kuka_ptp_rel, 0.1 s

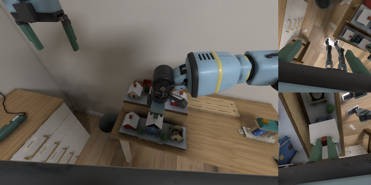R joints 114 21 -110 107 -86 72 5, 409 -60 981, 1 0 -100, -98 20 -1, 14. L joints -17 145 40 88 135 -87 31, 471 286 1261, 0 0 -100, 0 -100 0, 110. Torso joints 491. Base. Camera 129 4 1415, 69 3 -72, 5 -100 0

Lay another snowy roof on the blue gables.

R: PTP_REL {A1 -0.09, A2 0.02, A3 -0.06, A4 -0.03, A5 -0.11, A6 -0.07, A7 -0.02}
R: GRIP(8.6)
